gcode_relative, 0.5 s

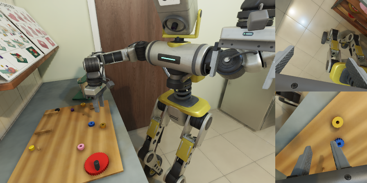R 380 -188 87, 0 0 -100, 82 57 0, 39. L 195 281 309, 0 0 -100, 0 -100 0, 110. Base. Camera 613 359 441, -59 -67 -44, -74 67 -3

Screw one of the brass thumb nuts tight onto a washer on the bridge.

T1 G91 G1 X20.2 Y46.7 Z-36.1
